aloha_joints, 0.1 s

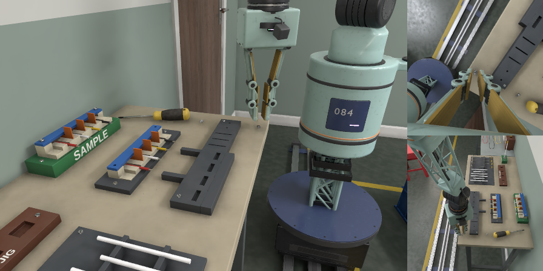R joints 31 28 136 0 16 126, 469 -269 50, 0 0 -100, 38 -92 0, 16. Torso joints 66. Base. Camera 1170 -202 336, -85 -27 -46, -29 96 -2
[0.549, 0.485, 2.376, -0.004, 0.285, 2.203, 0.09, 0.066, 0.000, 0.000, 0.000]

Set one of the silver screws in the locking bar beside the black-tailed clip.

[0.528, 0.520, 2.367, 0.004, 0.256, 2.209, 0.09, 0.066, 0.000, 0.000, 0.000]
